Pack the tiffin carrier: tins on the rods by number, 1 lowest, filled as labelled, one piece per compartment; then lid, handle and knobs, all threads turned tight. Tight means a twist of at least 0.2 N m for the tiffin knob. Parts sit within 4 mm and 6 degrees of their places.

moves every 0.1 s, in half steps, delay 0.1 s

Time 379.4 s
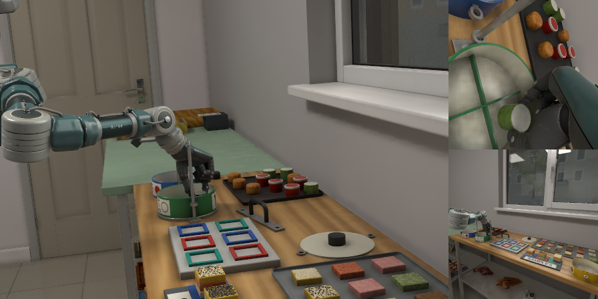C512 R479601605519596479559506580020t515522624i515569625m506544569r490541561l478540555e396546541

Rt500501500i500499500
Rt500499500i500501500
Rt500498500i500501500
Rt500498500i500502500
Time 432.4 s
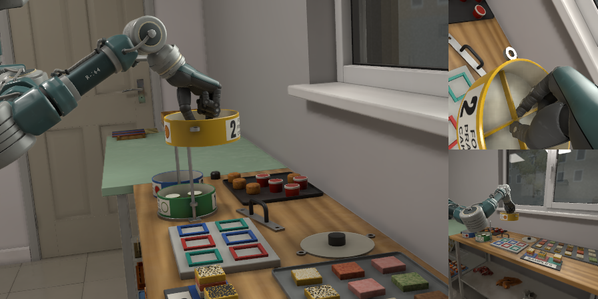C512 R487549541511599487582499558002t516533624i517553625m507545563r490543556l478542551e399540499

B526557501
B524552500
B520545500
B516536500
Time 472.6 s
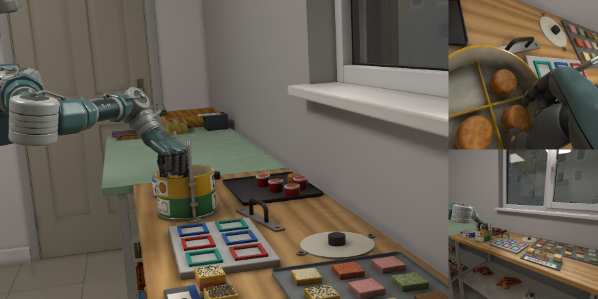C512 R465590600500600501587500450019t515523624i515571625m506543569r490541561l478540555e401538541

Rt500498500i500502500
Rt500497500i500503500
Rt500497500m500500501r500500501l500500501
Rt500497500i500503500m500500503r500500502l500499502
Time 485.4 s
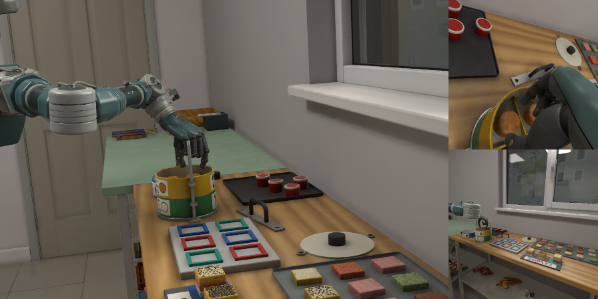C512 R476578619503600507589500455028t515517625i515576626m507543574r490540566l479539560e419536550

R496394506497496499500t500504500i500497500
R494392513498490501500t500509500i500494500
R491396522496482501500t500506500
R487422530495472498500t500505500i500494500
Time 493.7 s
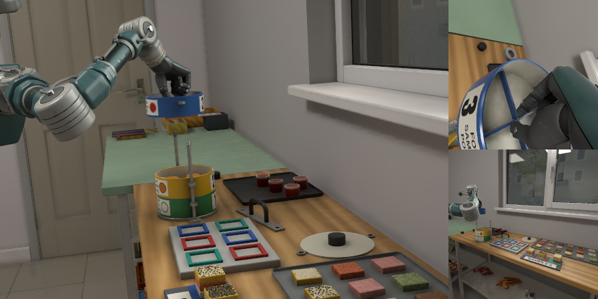C512 R467545626515599492554499584002t515533624i516553625m506545563r490543556l478541551e414537547

R512538432e445530477
R505544460e459520485
R501536485497500499500
R498520501
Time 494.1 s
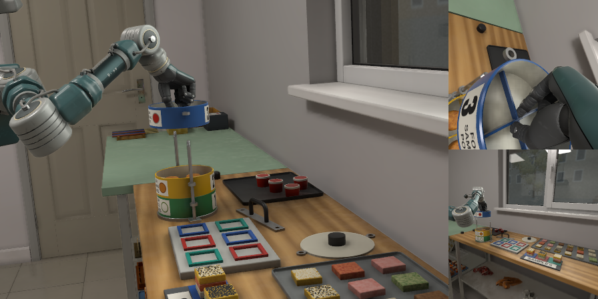C512 R470551610515599493553498585002t515533624i516553625m506545563r490543556l478541551e403543542

hold
R499498503
hold
hold
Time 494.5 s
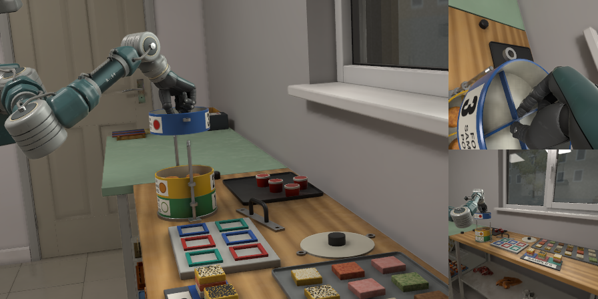C512 R470554610515599492553499585002t515533624i516553625m506545563r490543556l478541551e401544542

hold
R498506501
R498518501501502497500
R498528501
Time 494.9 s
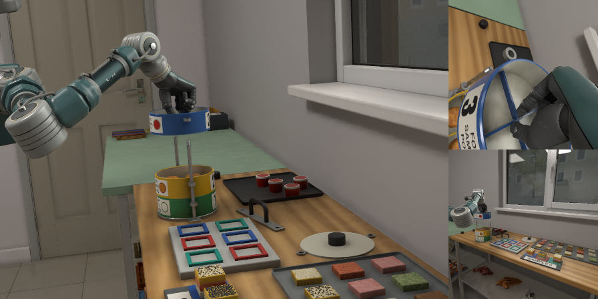C512 R471555610515598492553499585002t515533624i516553625m506545563r490543556l478541551e400544541

R496532501
R498528501
R499520503
R499510503
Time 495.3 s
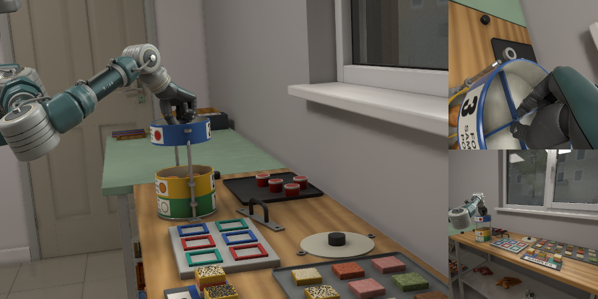C512 R471561610516598492554498584002t515533624i516553625m506545563r490543556l478541551e398545540

hold
hold
hold
R496506501499500498500e499510503
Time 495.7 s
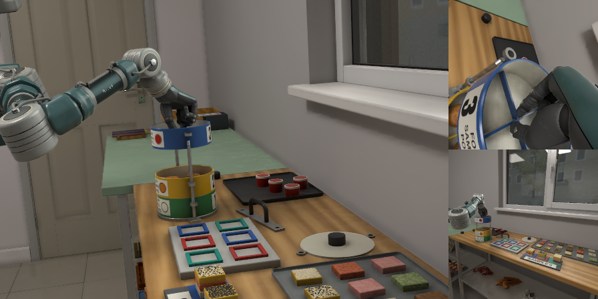C512 R471563610516598492554498584002t515533624i516553625m506545563r490543556l478541551e397545540

R496514501
R498516501
R499512503t500508498i501494498
R499510503
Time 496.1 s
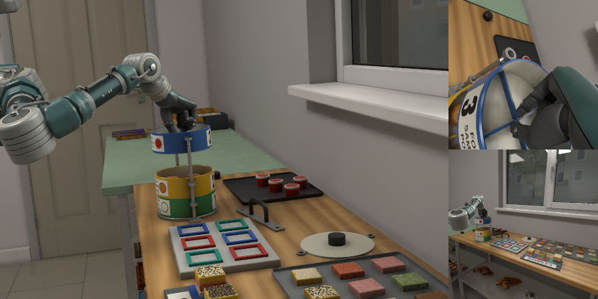C512 R471566610517598492554498584002t515533624i516553625m506545563r490543556l478541551e396546540

R496510501
R496506501
hold
hold
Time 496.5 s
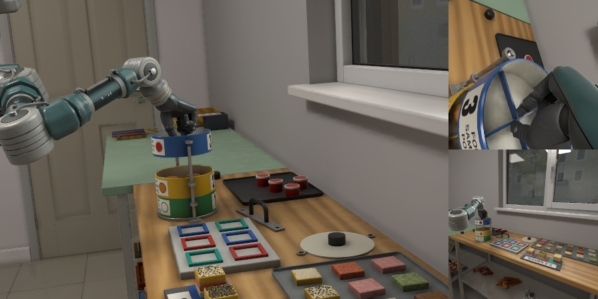C512 R471568610517598492554498584001t515533624i516554625m506545563r490543556l478541551e395546540

R501500502502502499500
R500502500
R500502500
R501502502
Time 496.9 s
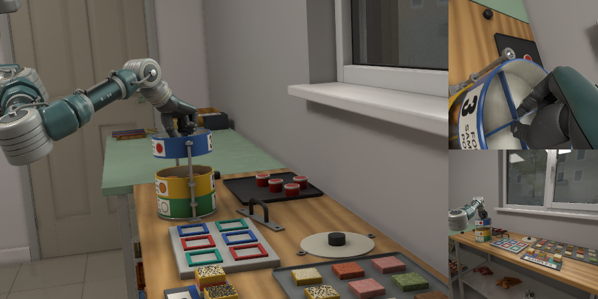C512 R471569610517598493555497584001t515533624i516554625m506545563r490543556l478541551e394547540

R499500504
R498500505
R495498504
R494498502
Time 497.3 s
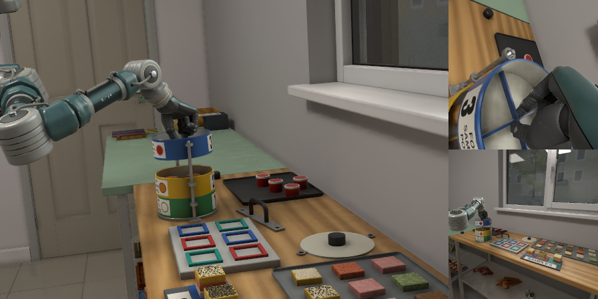C512 R471570610517598493555497584002t515533624i516554625m506545563r490543556l478541551e395546540

R496498499
R497500499
hold
R501498502
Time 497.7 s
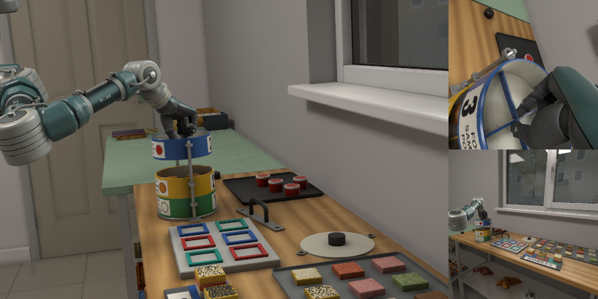C512 R471570610517598493555497584001t514533624i516554625m506545563r490543556l478541551e394547540

R501498502
R499500503
R497502503500502500500
R496504501
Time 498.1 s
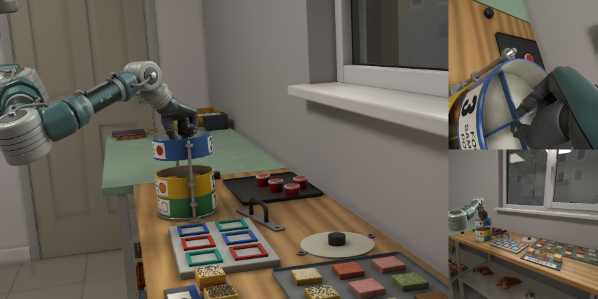C512 R471570610517598493555497584001t514533624i516554625m506545563r490543556l478541551e394547540

R498502501500500500500
hold
R499498503
hold
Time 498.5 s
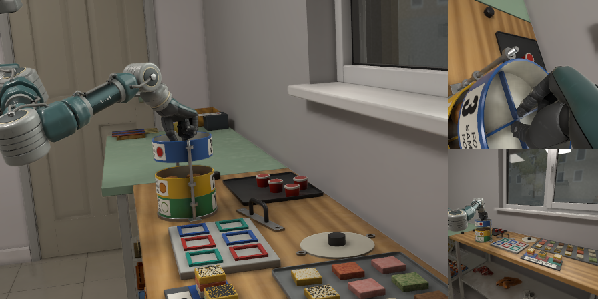C512 R471571610517598493555497583001t514533624i516554625m506545563r490543556l478541551e394547539

hold
hold
R496514501501500502500
R496532501e494510502
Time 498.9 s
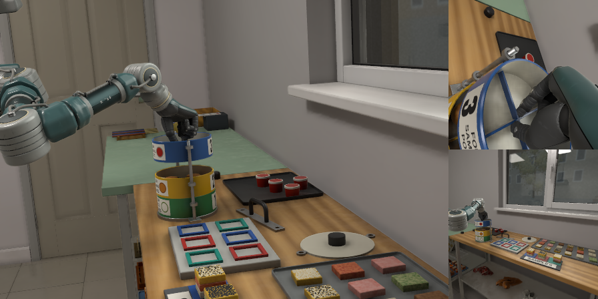C512 R471571610517598493555497583001t514533624i516554625m506545563r490543556l478541551e394547539

R498538501503500501500
R499534503
R496526501
R496518501t501505498i501495498
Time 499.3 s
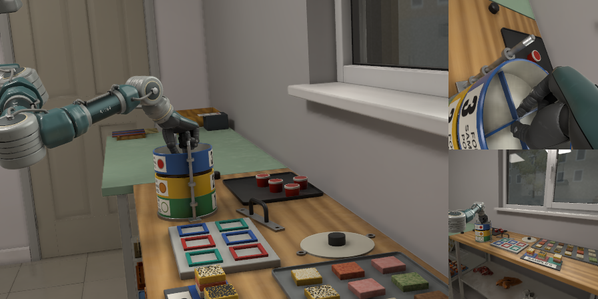C512 R471580610516599494555496583001t514533624i516554625m506545563r490543556l478541551e391548539

R499508503t500502499i500498499
R499500503t500499500i500501500
Rt500499500
Rt500498500i500502500
Rt500497500i499503500
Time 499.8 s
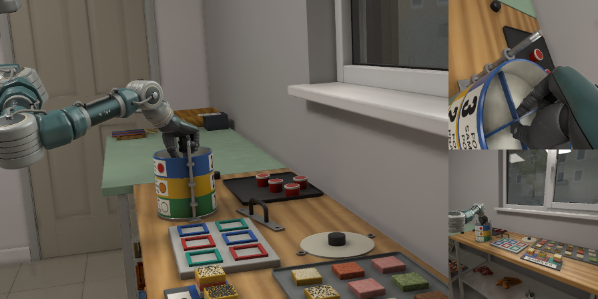C512 R471581610516599494555496583004t514532624i516555626m506545563r490543556l478541551e391548539

Rt500495500i499507500m500499502r500499501l500499501
Rt501496500i499508500m500501504r500497503l501498503
Rt500499500m500500505r500498506l501498505
Rt501502500m500497505
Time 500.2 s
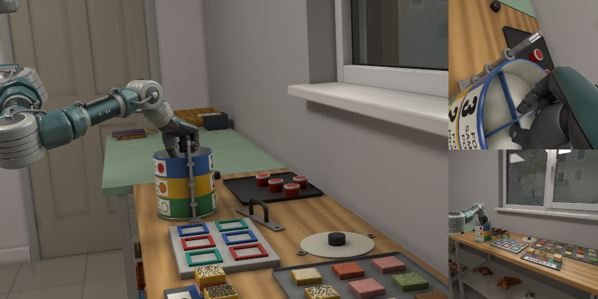C512 R471581610516599494555496583012t515527624i515562625m506545566r490541558l478540553e391548539

Rm500497505r500500503
Rm500499505r500500502l500500502
Rr500500502
Rr500500502l500500502
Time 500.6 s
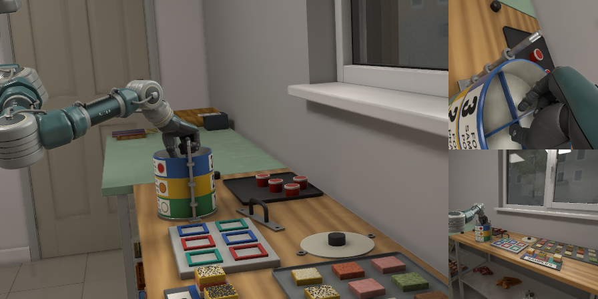C512 R471581610516599494555496583009t515529624i515564625m506543572r490540563l478539557e391548539

Rm500501502r500500502
R499496503r500500502l501500502
R499482503m500500501r500500502
R501464502
R506438506501500502500e528494507
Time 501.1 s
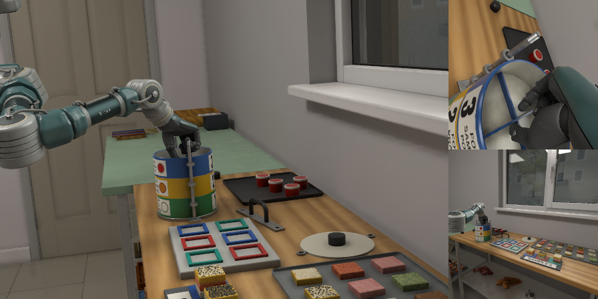C512 R471580610516599494555496583010t515529624i515564625m506544574r490540565l479539559e391548539

R515420518t500496500i500503500e546488511
R536424536501498504500t500491500i500509500e573476521
R556442555501496504500t500486500i500514500e592466531
R569470569502496506500t500487500i500513500e597462540
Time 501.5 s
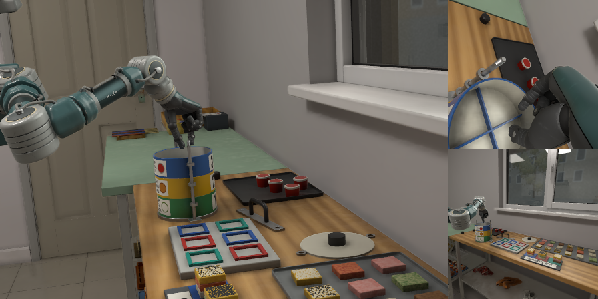C512 R474565614514599495555496584014t515526624i515567625m506544574r490540566l479539560e401545542

R576492575502496506500e593458545
R576506577502496506500e589458553
R576510575502496506500e582462558
R576510575502498506500
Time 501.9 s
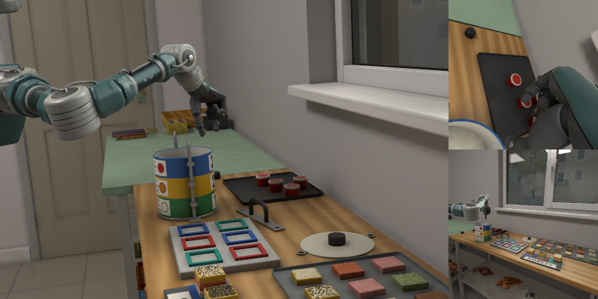C512 R490562629509600497552498585033t515514624i515580625m506544574r490540566l479539560e421536551

R576510575502498506500
R575516573501496504500
R572526570503496503500
R568540565503496503500
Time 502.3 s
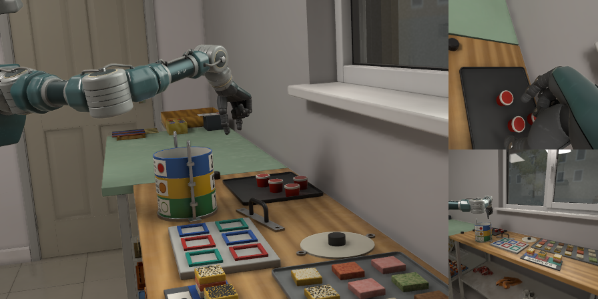C512 R506565645504600498550499587034t515513624i515580625m506544574r490540566l479539560e436528566

R561554559503498503500e548482581
R552574550501498504500
R539586539
R525594523502500499500
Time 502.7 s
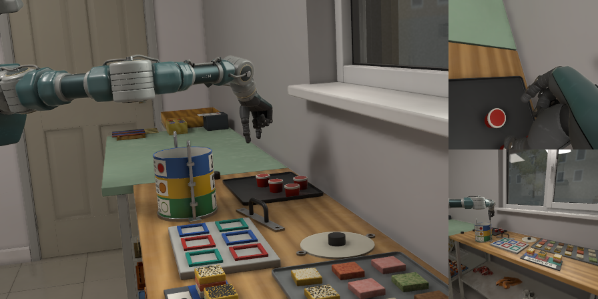C512 R519576658500600500548500588034t515513624i515580625m506544574r490540566l479539560e447524583

R513588512502500499500
R503568503
R498544501
R497520499
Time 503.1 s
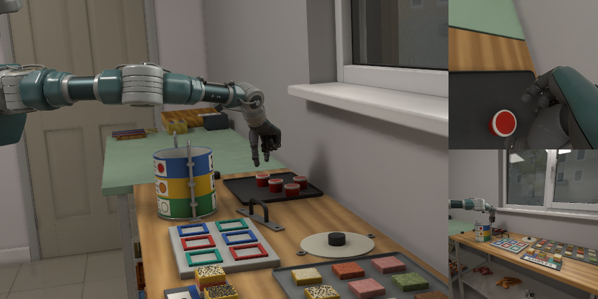C512 R524595662499600501548500588034t515513624i515580625m506544574r490540566l479539560e450530591

R496506499
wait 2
R497498499
hold
R496504499
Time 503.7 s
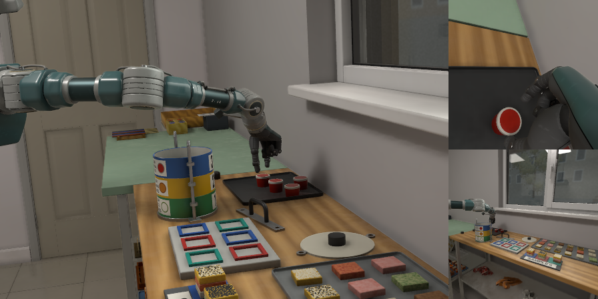C512 R524597662500600501548499588034t515513624i515580625m506544574r490540566l479539560e450530592

R496512499
R496520499t500502500i500499500
R496524499t500506500i500495500m500500498r500500498l500500499
R496524499t500503500i500498500m499500500r500499500l500501500e504504511
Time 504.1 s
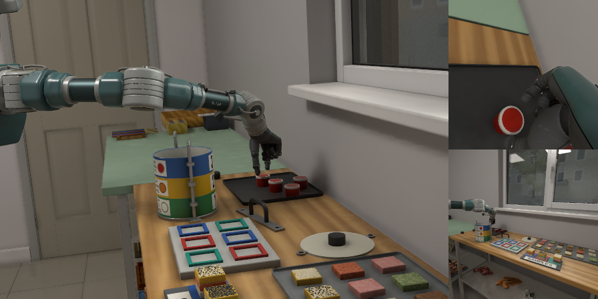C512 R524599662500600501548499588034t515513624i515580625m506544574r490540566l479539560e450531592

R496522499t500503500i500497500r500499500l500500499
R496514501t500500501i499500500m500500501r500500501l500500501
R496506501
Rt500499500
